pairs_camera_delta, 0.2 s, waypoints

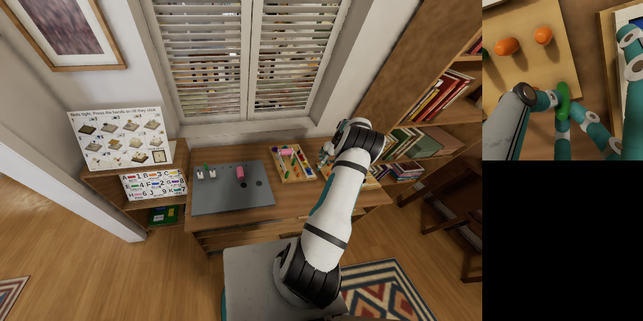R 515 -1 983, -1 64 77, -48 -68 56, 10, tips 0 -14 145, 89 -29 145, 8 10 146, -8 10 146, -89 -29 145. Base. Head -8 48. Camera 810, 2 -66 -75

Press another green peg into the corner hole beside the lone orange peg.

position x=+0 y=+7 z=+7 rotation rx=-0.1 ry=-0.1 rz=+0.1 grip=+17 thumb thumb_x=+0 thumb_y=+36 thumb_z=-32 index index_x=+1 index_y=+0 index_z=+0 middle middle_x=-21 middle_y=-28 middle_z=-28 ring ring_x=+19 ring_y=-30 ring_z=-29 little little_x=+0 little_y=+0 little_z=+0 | base forward=+0 left=+0 turn_left=+0.0
